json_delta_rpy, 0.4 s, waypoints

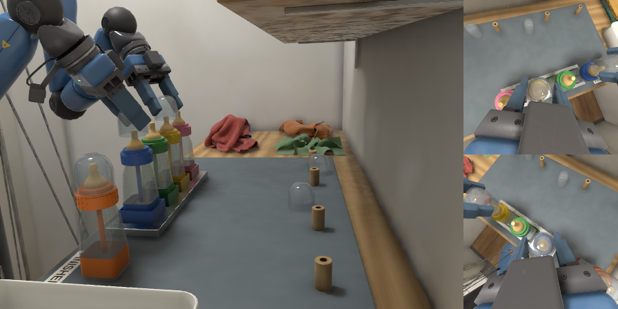R 408 -124 211, 42 41 -81, 70 -71 0, 52. L 409 41 212, 52 -28 -81, -47 -88 0, 51. Base. Camera 700 -764 306, -18 95 -24, 98 17 -5

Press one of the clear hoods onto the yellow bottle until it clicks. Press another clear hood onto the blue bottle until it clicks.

{"right": {"position": {"x": 0.2, "y": 0.2, "z": -26.9}, "rotation": {"roll": 0.0, "pitch": -0.1, "yaw": -0.1}, "grip": 0.45}, "left": {"position": {"x": -0.4, "y": -1.1, "z": -28.8}, "rotation": {"roll": 0.0, "pitch": -0.1, "yaw": 0.0}, "grip": 0.44}, "base": {"forward": 0.0, "left": -0.1, "turn_left": 0.0}}
